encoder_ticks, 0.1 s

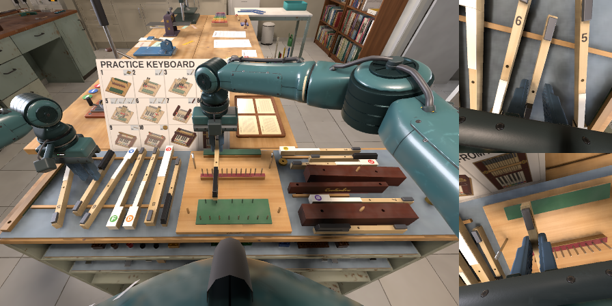R joints 95 0 -103 61 100 -81 -121, 527 37 101, 0 0 -100, 1 -100 0, 11. L joints 57 66 -58 96 78 -92 26, 452 389 61, 0 -1 -100, 0 100 -1, 23. Torso joints 356. Base. Head 0 45. Camera 111 0 486, 71 0 -70, 0 -100 0
3125,2049,877,2741,3191,1128,668,11,2693,2798,1386,3140,2931,999,2349,23,356,0,0,2048,2049,2557

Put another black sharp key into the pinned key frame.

3120,2046,879,2730,3195,1122,659,0,2689,2794,1383,3138,2924,1004,2347,23,356,0,0,2048,2050,2556
